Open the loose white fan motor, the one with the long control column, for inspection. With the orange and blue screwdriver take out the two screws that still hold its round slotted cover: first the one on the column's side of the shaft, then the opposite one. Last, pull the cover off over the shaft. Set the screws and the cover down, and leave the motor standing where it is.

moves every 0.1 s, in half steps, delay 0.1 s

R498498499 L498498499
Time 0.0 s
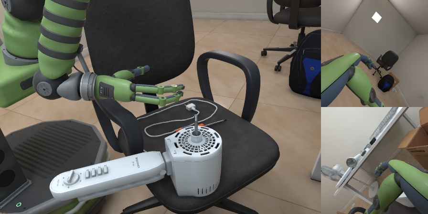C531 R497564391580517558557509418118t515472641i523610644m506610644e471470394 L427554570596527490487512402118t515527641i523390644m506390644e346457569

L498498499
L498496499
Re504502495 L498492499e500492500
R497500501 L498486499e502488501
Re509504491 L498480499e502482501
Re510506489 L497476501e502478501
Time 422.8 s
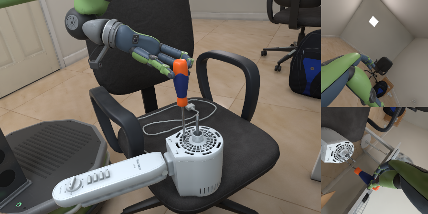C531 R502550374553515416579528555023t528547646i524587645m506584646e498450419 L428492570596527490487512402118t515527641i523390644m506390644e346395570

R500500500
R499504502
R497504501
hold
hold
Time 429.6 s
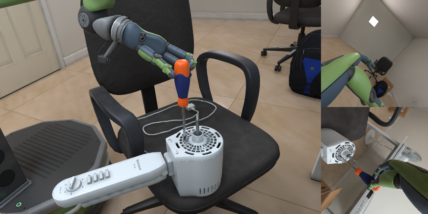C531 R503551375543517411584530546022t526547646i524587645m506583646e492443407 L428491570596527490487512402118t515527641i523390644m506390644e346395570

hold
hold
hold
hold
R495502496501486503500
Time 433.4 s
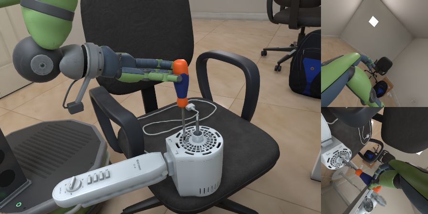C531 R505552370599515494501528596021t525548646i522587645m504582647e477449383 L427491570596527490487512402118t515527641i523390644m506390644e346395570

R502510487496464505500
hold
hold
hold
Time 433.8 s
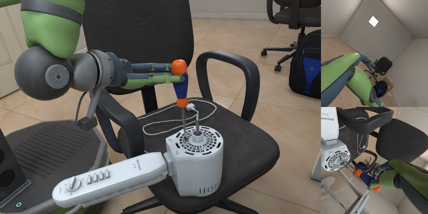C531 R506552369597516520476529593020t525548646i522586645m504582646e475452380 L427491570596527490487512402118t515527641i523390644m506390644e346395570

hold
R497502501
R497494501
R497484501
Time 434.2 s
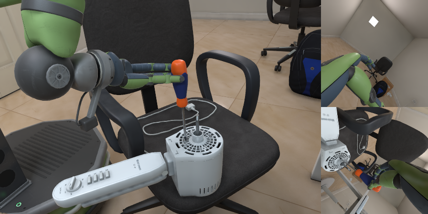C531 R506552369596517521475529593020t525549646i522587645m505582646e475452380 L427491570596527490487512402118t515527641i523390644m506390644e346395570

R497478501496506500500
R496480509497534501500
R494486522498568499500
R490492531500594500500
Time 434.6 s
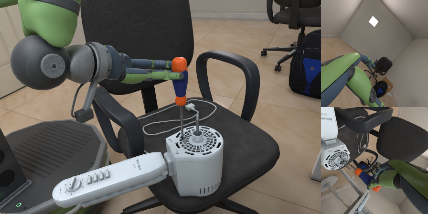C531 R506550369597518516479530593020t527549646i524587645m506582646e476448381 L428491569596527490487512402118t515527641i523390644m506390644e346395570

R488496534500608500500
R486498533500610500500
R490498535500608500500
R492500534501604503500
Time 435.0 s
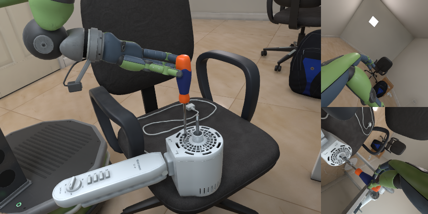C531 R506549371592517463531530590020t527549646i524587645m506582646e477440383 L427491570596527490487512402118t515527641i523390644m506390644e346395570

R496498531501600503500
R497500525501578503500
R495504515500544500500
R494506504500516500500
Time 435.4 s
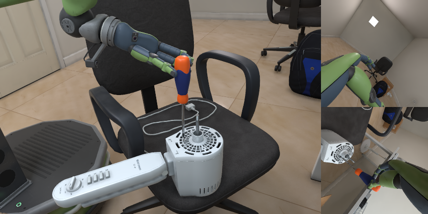C531 R503549374556518419575530559020t527549646i524587645m506582646e480439388 L428491570596527490487512402118t515527641i523390644m506390644e346395570

R496506498501500498500
R497506496
R498506499
R498504499500498500500
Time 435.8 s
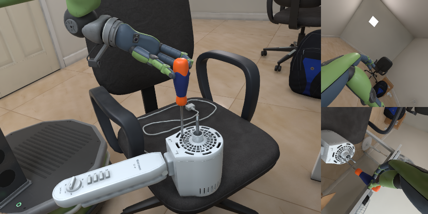C531 R503550374554518418577530557020t527549646i524587645m506582646e481441388 L428491570596527490487512402118t515527641i523390644m506390644e346395570

hold
hold
hold
R497494501
R497492501
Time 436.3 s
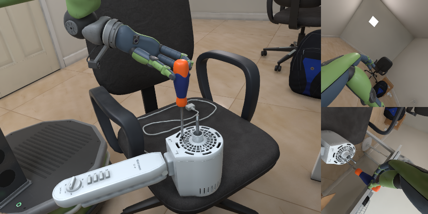C531 R503551374555518418576530557020t527549646i524587645m506582646e481442388 L428491570596527490487512402118t515527641i523390644m506390644e346395570

R496494500498498495500
R496502498497498492500e495522488
R496506498497498492500
R498506499
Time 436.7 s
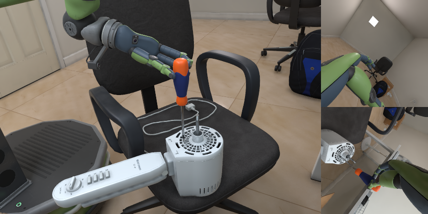C531 R502551374556516418576529558020t527549646i524587645m506582646e481442388 L428491570596527490487512402118t515527641i523390644m506390644e346395570

R497504501
R497504501
hold
hold
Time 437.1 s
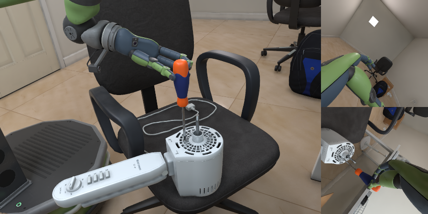C531 R502551374556515419577528558020t527549646i524587645m506582646e480445387 L427491570596527490487512402118t515527641i523390644m506390644e346395570

hold
R498502504502514501500
R500502509502528501500
R503502512502538501500
R502502514500540500500
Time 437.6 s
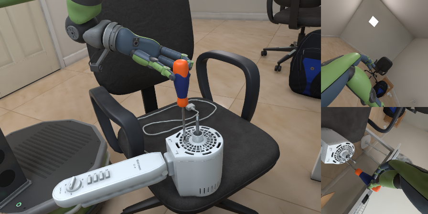C531 R502551374552515416580528554020t527549646i524587645m506582646e481445387 L427491570596527490487512402118t515527641i523390644m506390644e346395570

R501502512500532500500
hold
hold
hold
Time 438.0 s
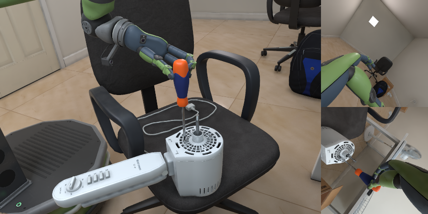C531 R502552376536515408588527539020t527548646i524586645m506582646e482446389 L428491570596527490487512402118t515527641i523390644m506390644e346395570

hold
hold
R501502503502514501500e500502500
R504502506502528501500
R506502510501540503500
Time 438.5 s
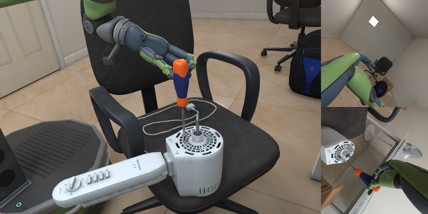C531 R502552376534515407589527537020t527548646i524586645m506582646e482446389 L428491570596527490487512402118t515527641i523390644m506390644e346395570

R506502510499542502500e506508505
R505502509499532502500
hold
R497502501502510501500
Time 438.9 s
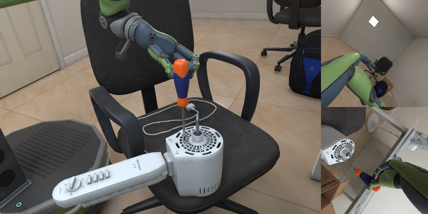C531 R503552377515514402594527519021t526548646i524586645m506582646e483447390 L428492570596527490487512402118t515527641i523390644m506390644e346395570

hold
hold
hold
R501502503501514503500
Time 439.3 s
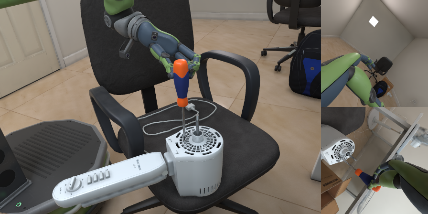C531 R503552377512515402595527515021t526548646i524586645m506582646e483448390 L428491570596527490487512402118t515527641i523390644m506390644e346395570

R504502506501528503500
R509502509500540500500
R509502509500542500500e507518508
R505502507502532501500e502514501
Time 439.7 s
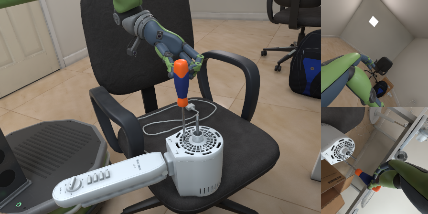C531 R503552378499515401596527503021t526548646i524586645m506582646e484448391 L428491570596527490487512402118t515527641i523390644m506390644e346395570

hold
hold
hold
hold
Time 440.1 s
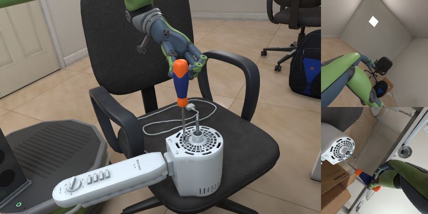C531 R503552379488515402596527492020t527548646i523586645m506582646e484450391 L428491570596527490487512402118t515527641i523390644m506390644e346395570

R493502496500488500500
R489502495499474502500
R486502493501460503500
R484502492501456503500e493490492
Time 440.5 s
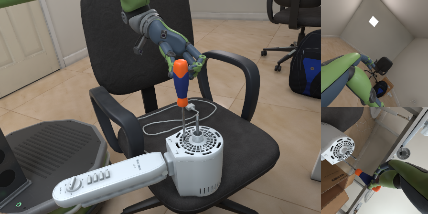C531 R503552378495514401596527499020t526548646i523586645m506582646e484449391 L428491570596527490487512402118t515527641i523390644m506390644e346395570

R483502489502454501500e489488486
R484502488502454501500e489488486
R484502488502454501500e490492488
R486502489501456503500e493492492
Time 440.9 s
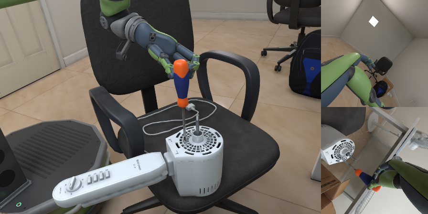C531 R502552377520515403594527523020t526548646i523586645m505582646e483447390 L427491570596527490487512402118t515527641i523390644m506390644e346395570

R488502492501468503500e493496492
R492502494501480503500
hold
R496502498
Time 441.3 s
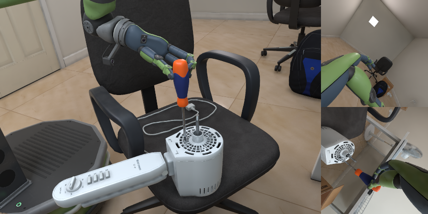C531 R502552376536515408588527538020t526548646i523586645m505582646e482446389 L428491570596527490487512402118t515527641i523390644m506390644e346395570

hold
hold
R495502497499492502500
R494502495499482502500
R493502492499476502500
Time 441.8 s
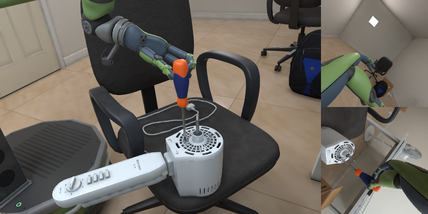C531 R502552376537515408588527540020t526549646i523586645m505582646e481446388 L428491570596527490487512402118t515527641i523390644m506390644e346395570

R493502492502474501500
R494502495502480501500
hold
hold
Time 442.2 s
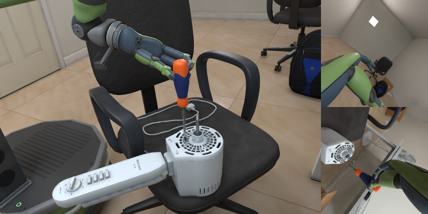C531 R502552375548515414582527551020t526548646i523586645m505582646e481446388 L428491570596527490487512402118t515527641i523390644m506390644e346395570

hold
hold
R495502496499492502500
R495502493499482502500
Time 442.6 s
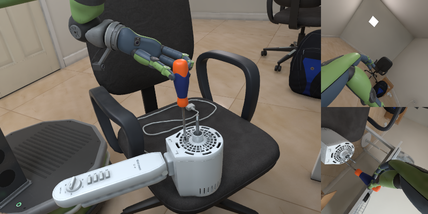C531 R502552375550515415581527552020t526548646i523586645m505582646e481446388 L428491570596527490487512402118t515527641i523390644m506390644e346395570

R493502492499474502500
R493502492501474503500e493498492
R495502493501480503500e493498492
hold
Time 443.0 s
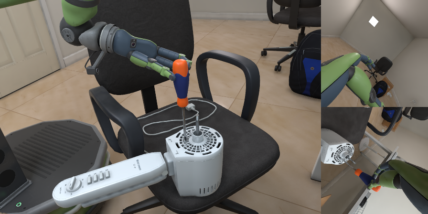C531 R502552374560515422574527562020t526549646i523586645m505582646e480445387 L428491570596527490487512402118t515527641i523390644m506390644e346395570

hold
hold
hold
R496496500
R497490501500502500500
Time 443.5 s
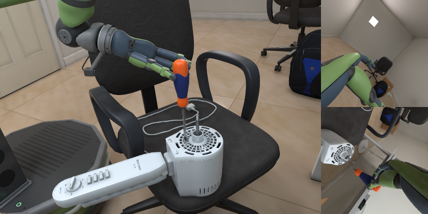C531 R502552374563515424572527564020t526548646i523586645m505582646e480445386 L427491570596527490487512402118t515527641i523390644m506390644e346395570

R500490504502516501500
R503492508504530500500
R504496511504538500500
R504498511504536500500
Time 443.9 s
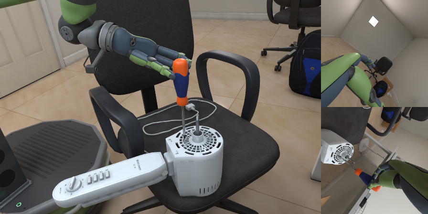C531 R502551374560516421574527562020t527549646i524587645m506582646e480444387 L428491570596527490487512402118t515527641i523390644m506390644e346395570

R501502507502522501500
R498502504502506501500
R496504500500498500500
R496504498e495510493
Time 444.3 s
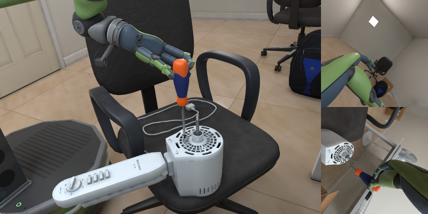C531 R502551375545517413583526549020t527549646i524587645m506582646e481444388 L428491570596527490487512402118t515527641i523390644m506390644e346395570

hold
hold
hold
hold
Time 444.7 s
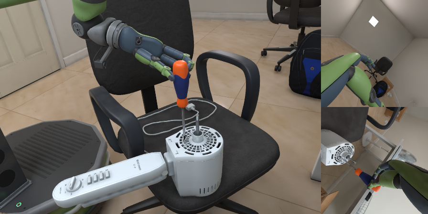C531 R502552375547517413583526550020t527549646i524587645m506582646e481445388 L428491570596527490487512402118t515527641i523390644m506390644e346395570

hold
hold
R496498498
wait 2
R496494500
R498490499
R498490499498500499500
R501494498496498500500
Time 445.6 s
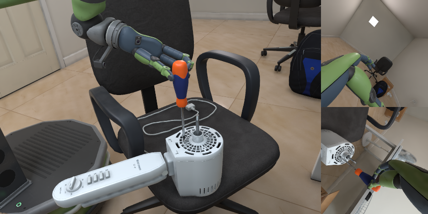C531 R502552375547517413583527550020t527549646i524587645m506582646e481444387 L428491570596527490487512402118t515527641i523390644m506390644e346395570

R501500498
R500502500496500498500
R498504499498500499500
R497504501
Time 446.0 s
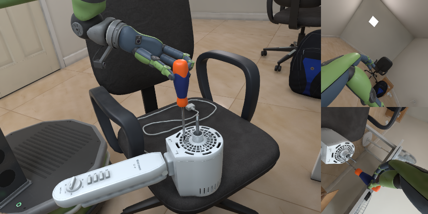C531 R502551374547516413582528550020t527549646i524587645m506582646e481444388 L428491570596527490487512402118t515527641i523390644m506390644e346395570

hold
hold
R494504499500492500500
R493504496498482499500
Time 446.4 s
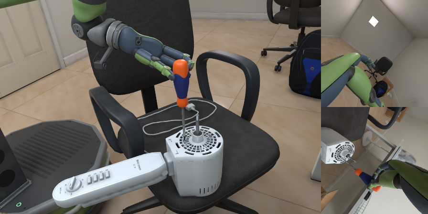C531 R502551375547515413582527550020t527549646i524586645m506582646e481445388 L427491570596527490487512402118t515527641i523390644m506390644e346395570

R492502494497474501500
R493502492499474502500
R494502495499480502500
hold
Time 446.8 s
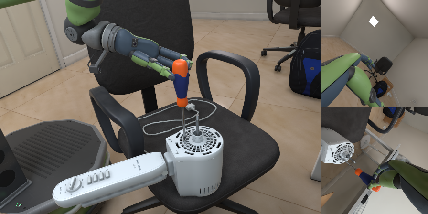C531 R502551374556514419577527558020t527549646i524586645m506582646e481446388 L428491570596527490487512402118t515527641i523390644m506390644e346395570

hold
hold
hold
R497502496499492502500
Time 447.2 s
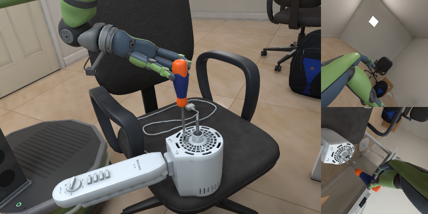C531 R502551374560514421574527562020t527549646i524586645m506582646e481446387 L428491570596527490487512402118t515527641i523390644m506390644e346395570

R496502494499484502500
R495502491500478500500e492502489
R495502491502476501500
hold
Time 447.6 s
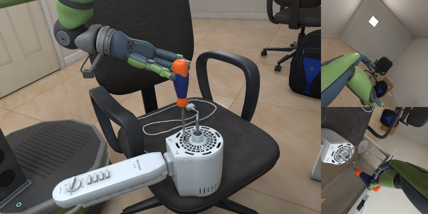C531 R502551373566513426569527567020t527549646i524586645m506582646e480446387 L428491570596527490487512402118t515527641i523390644m506390644e346395570

R497502496501490503500
hold
R497502501499498502500
hold
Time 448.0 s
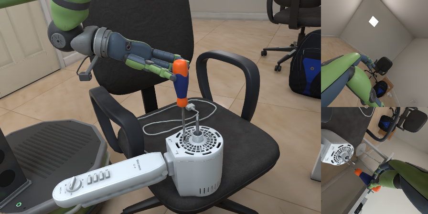C531 R503552373571514431565527571020t527549646i524586645m506582646e480446386 L427491570596527490487512402118t515527641i523390644m506390644e346395570

hold
R495502496499488502500
R496502494499476502500
R496502489500466500500
R496502489500464500500
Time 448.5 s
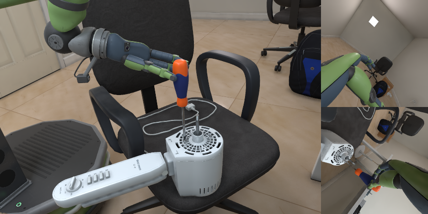C531 R503551373575514436559528576020t527549646i524586645m506582646e479446386 L428491570596527490487512402118t515527641i523390644m506390644e346395570

R495502491500474500500
hold
hold
hold
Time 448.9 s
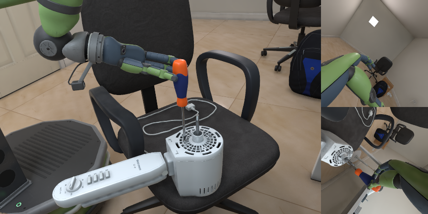C531 R503552372583514446549527583020t527549646i524586645m506582646e479446385 L427491570596527490487512402118t515527641i523390644m506390644e346395570

R498502499499498502500
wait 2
R497504501499500502500
R494506504500502500500
R493510505
R491514505
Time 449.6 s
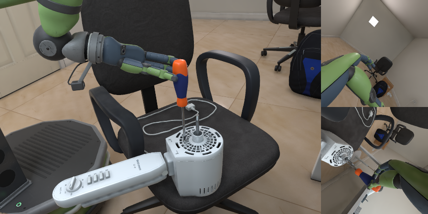C531 R503552372583514446549528583020t527549646i523586645m505582646e479446385 L427491570596527490487512402118t515527641i523390644m506390644e346395570

R492514503501496503500
R491514500500490504500
R494514495498478504500
R495514488498468504500
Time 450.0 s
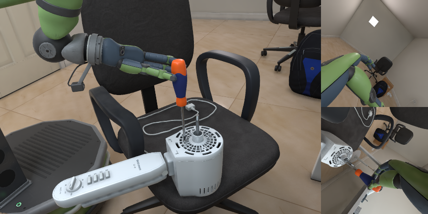C531 R502552373584513447549526583021t525548646i523586645m505582646e479448385 L427491570596527490487512402118t515527641i523390644m506390644e346395570

R496514485498458504500
R498512481498452504500e494510490
R501512480497448505500e485506481
R501512480497450505500e476504473
